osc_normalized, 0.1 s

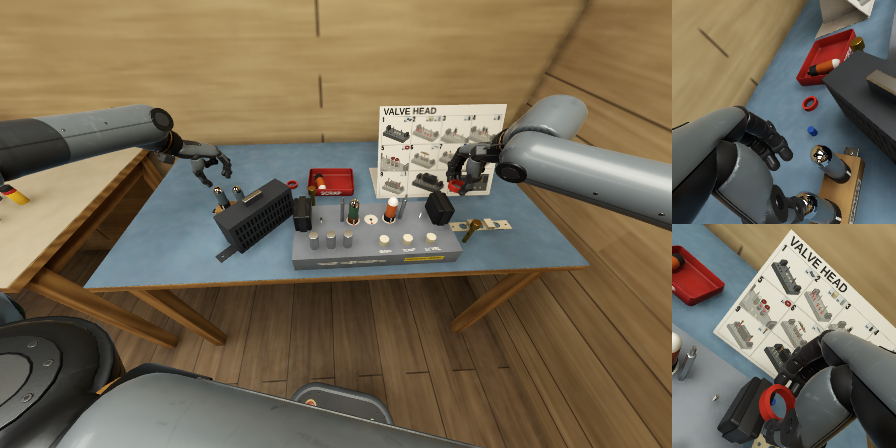R 625 -205 1000, 1 -1 -100, 97 25 0, 33, tips 16 21 123, 26 71 125, 6 70 125, -14 43 56. L 603 472 939, 3 1 -100, -88 47 -3, 40, tips 16 -19 124, 26 -75 124, 6 -75 124, -13 -40 67. Camera 126 15 1358, 65 12 -75, 19 -98 0

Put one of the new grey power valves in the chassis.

[0.000, 0.000, 0.000, 0.000, 0.000, 0.000, 0.61, 0.000, 0.000, 0.000, 0.000, 0.000, 0.000, 0.000, 0.000, 0.000, 0.000, 0.000, 0.000, -0.005, 0.011, -0.004, -0.008, 0.006, 0.010, 0.17, 0.000, 0.000, 0.000, 0.000, 0.000, 0.000, 0.000, 0.000, 0.000, 0.000, 0.000, 0.000]
